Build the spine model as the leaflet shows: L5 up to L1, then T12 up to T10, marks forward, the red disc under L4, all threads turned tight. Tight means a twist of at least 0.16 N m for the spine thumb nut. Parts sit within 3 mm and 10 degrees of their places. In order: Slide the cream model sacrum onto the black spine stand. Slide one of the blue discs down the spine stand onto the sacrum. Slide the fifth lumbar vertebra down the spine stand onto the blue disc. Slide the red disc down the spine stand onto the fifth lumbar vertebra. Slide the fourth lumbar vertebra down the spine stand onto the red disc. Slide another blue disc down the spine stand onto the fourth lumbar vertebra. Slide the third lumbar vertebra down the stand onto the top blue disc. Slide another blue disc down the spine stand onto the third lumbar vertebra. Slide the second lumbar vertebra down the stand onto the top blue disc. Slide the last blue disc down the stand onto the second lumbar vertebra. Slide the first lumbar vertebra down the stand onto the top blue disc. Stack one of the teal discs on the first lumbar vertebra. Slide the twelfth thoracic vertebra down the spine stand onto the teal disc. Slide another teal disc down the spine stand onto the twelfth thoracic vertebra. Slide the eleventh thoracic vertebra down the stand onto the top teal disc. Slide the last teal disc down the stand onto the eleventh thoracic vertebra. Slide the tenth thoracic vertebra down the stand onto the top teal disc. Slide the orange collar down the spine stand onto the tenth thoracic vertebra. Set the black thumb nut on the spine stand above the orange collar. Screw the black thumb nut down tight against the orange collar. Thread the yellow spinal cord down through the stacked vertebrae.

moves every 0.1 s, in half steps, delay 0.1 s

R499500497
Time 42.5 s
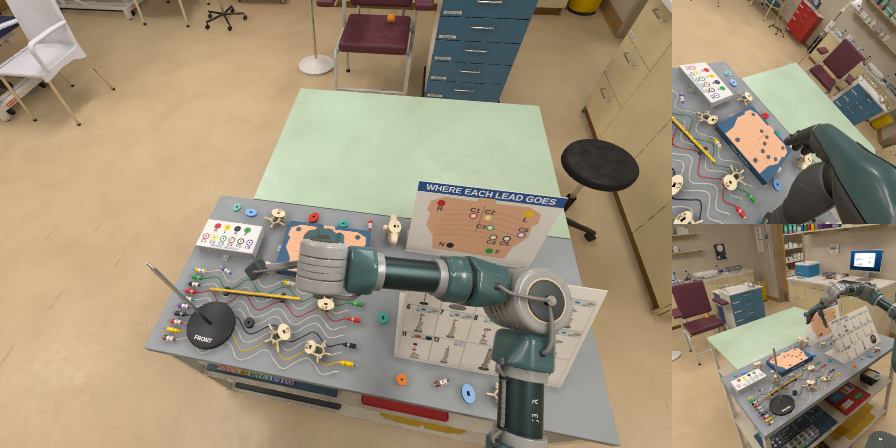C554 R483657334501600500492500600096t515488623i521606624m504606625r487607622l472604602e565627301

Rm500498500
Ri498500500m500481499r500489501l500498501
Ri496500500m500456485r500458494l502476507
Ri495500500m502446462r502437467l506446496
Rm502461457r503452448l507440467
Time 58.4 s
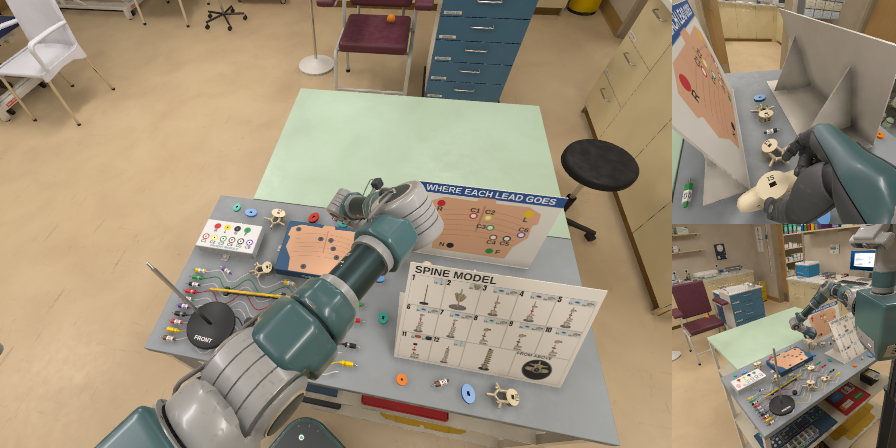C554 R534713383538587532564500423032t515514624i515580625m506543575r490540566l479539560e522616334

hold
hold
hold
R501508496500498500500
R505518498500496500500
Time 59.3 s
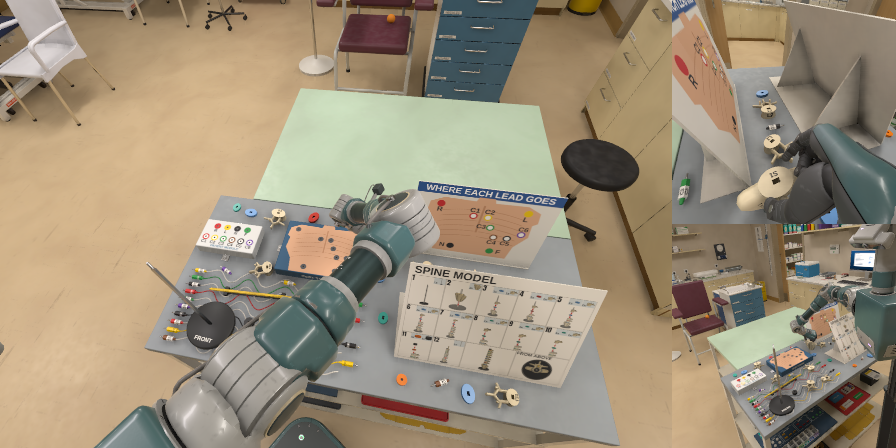C554 R535720384537587533566500425032t515514624i515580625m506543575r490540566l479539560e522621334

R503526499
R503516499
hold
hold
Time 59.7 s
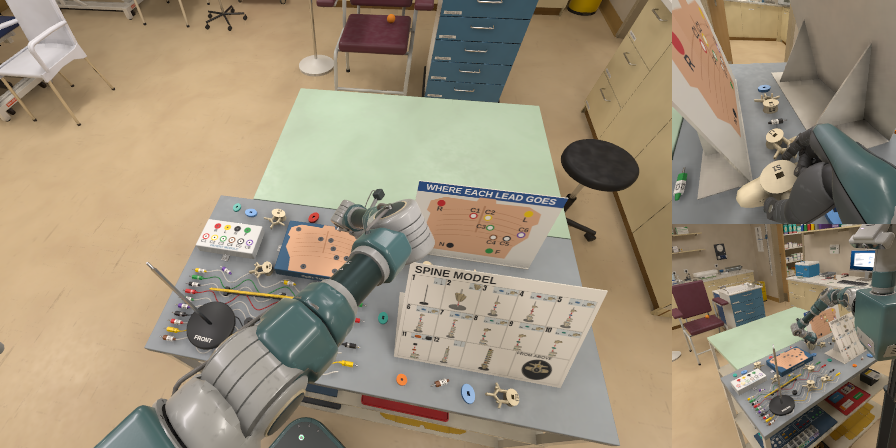C554 R536725384537587533567500425032t515514624i515580625m506543575r490540566l479539560e520627333

hold
Rt500505500i500495500
hold
Rt500505500i500495500
Rt500504500i500495500
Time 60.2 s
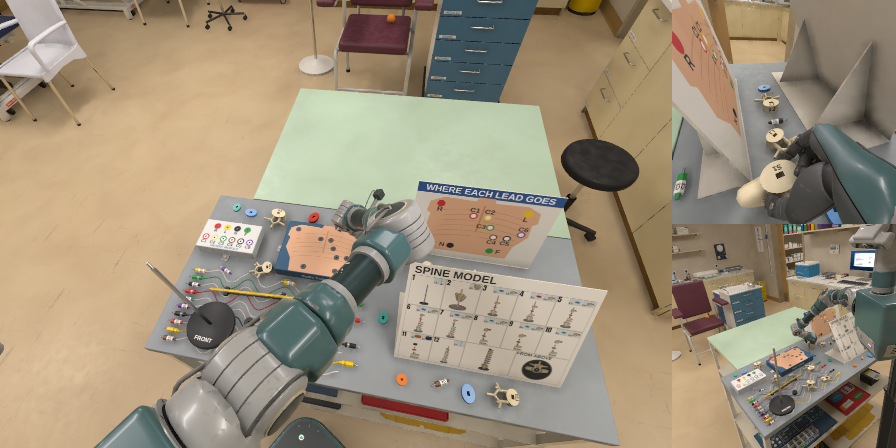C554 R536725384537587533567500425027t515518625i515575625m506543575r490540566l479539560e520627333

Rt500499500i500495500
Rt500503499i500496499
Rt501512498i501489498m500500497r500500498l500500498
Rt502521496i502483496r500500497
Rt502522495i503480495m500500497r500500497l500500497
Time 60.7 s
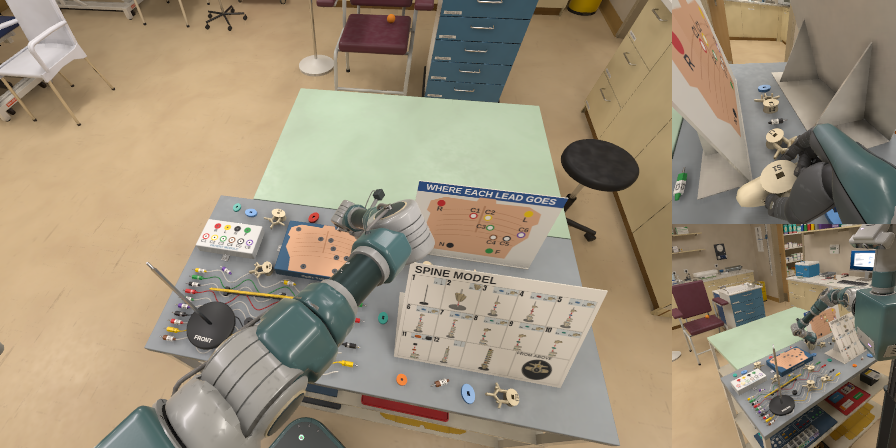C554 R536725384537587533567500425023t515519624i515572625m506543573r490540565l479539559e520627333

Rt502523495i503479495m500500497r500500497
Ri502479494m500500497r500500497l501500498
Rm500500497r500500497l501501498
Rm500500497r500500497l501501498
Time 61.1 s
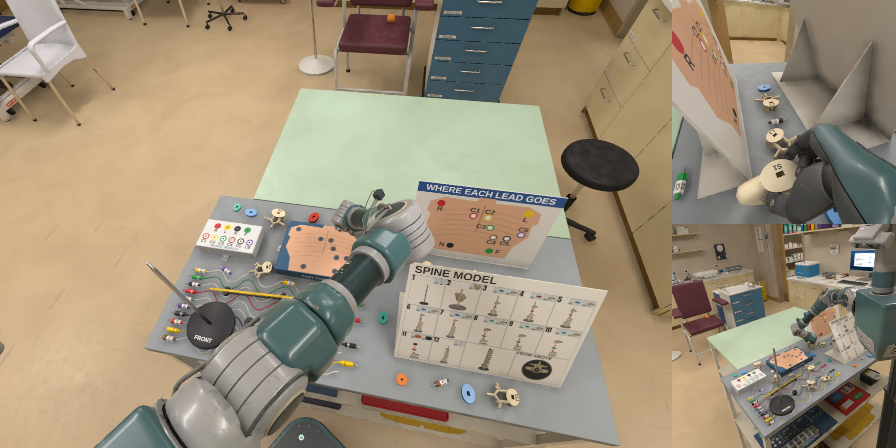C554 R536725384537587533567500425022t515521624i516572625m506543569r490540562l479539556e520627333

Rm500500497r500500497l500500498
Rt501522494m500500497l500500498
R499498497m500500497r499501498l500500498
hold
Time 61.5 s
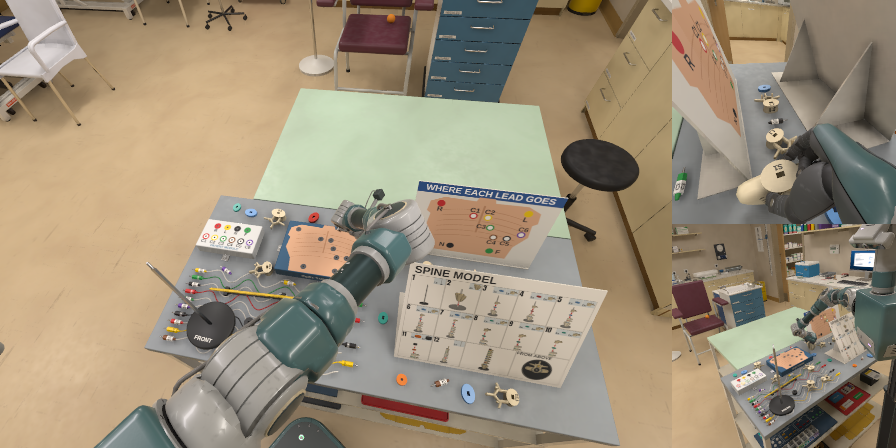C554 R536725384537587533567500425022t515521624i514572625m506544566r491540559l479540553e520627333

Rm500501498l500501499
Rr500501499l500501499
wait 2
R499498497m500501500r500501499
R498498499e490496509
Re489494511
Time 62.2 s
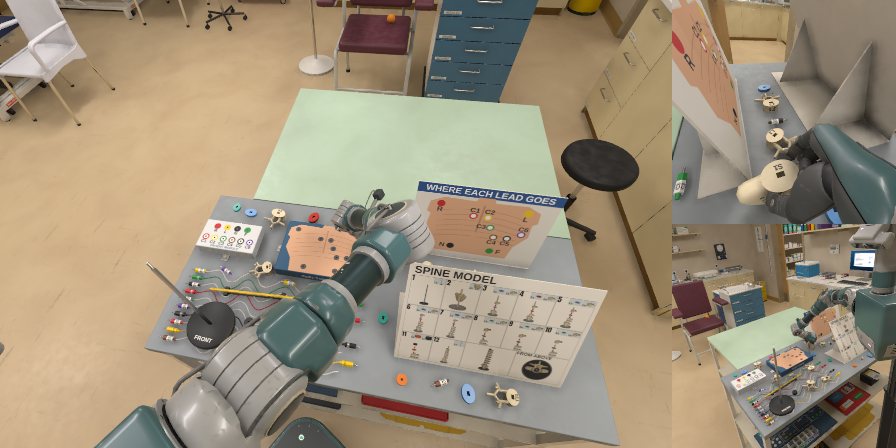C554 R536725384537587533567500425023t515521624i514572625m506545563r490542556l478541551e520627333

Re489494511
R499498497500498500500e489492511
Re489492511
hold
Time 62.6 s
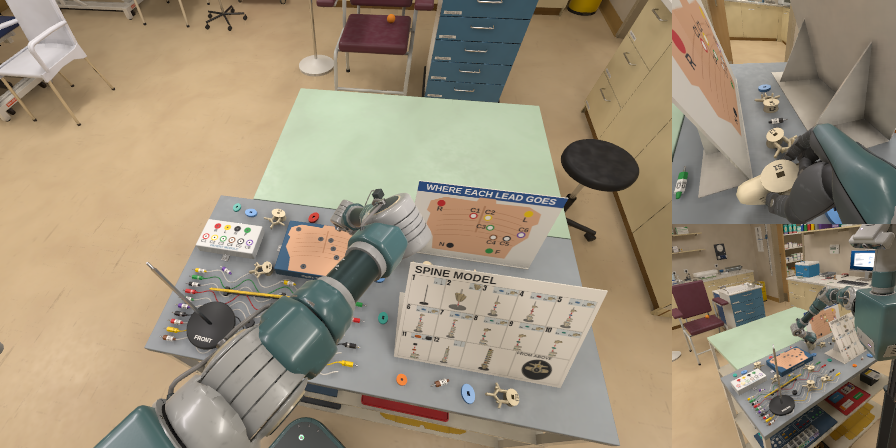C554 R536725385537587533567500426023t515521624i514572625m506545563r490542556l478541551e518625335

Re490496509
R499498497
Rt500522495r500501500e487494510
R501498498501500498500
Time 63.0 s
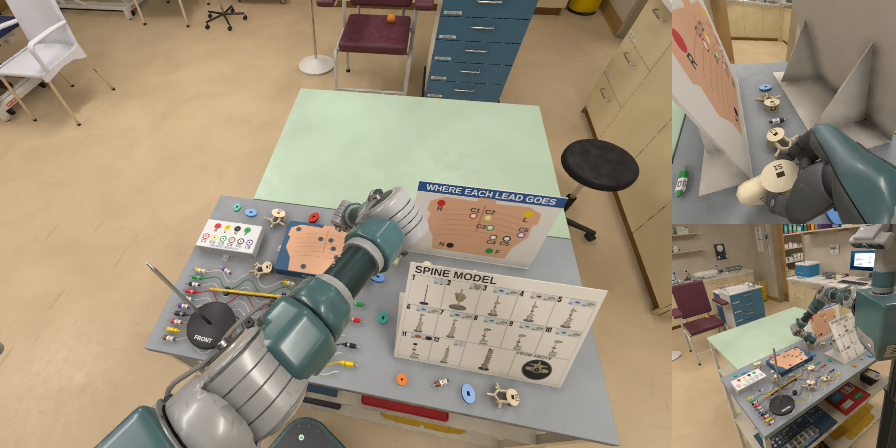C554 R535725385537587533567500426023t515521624i514572625m506545563r490542556l478541551e517623337

Re488494508
Re487496510
hold
hold
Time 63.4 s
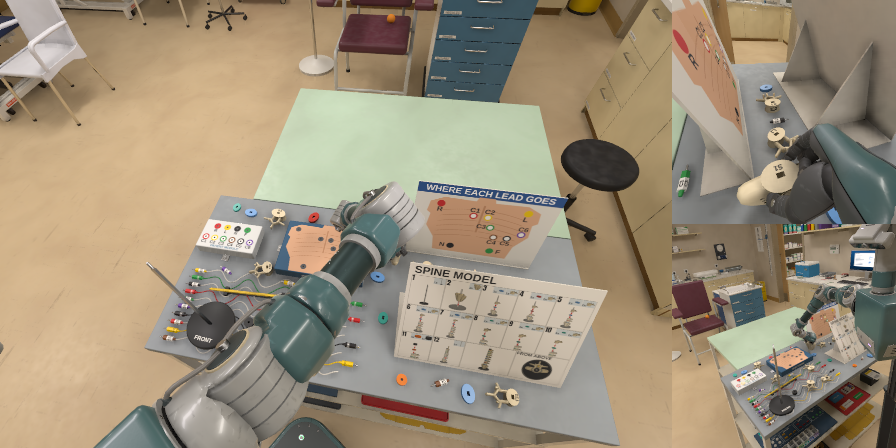C554 R536725385537587533567500426023t514520624i514572625m506545563r490543556l478541551e515621339

Re491496505
hold
hold
R500498496
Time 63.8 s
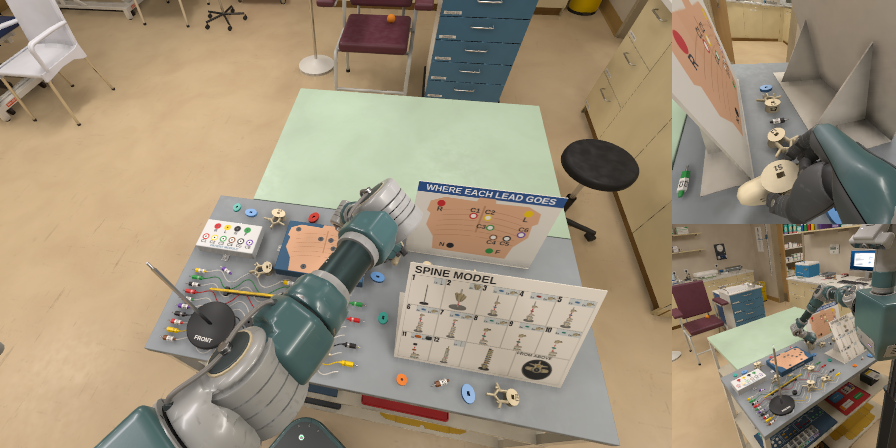C554 R536725385537587534567500426023t514520624i514572625m506545563r490543556l478541551e514620339

R499496497
R499490497
R499480497
R498466495502502501500
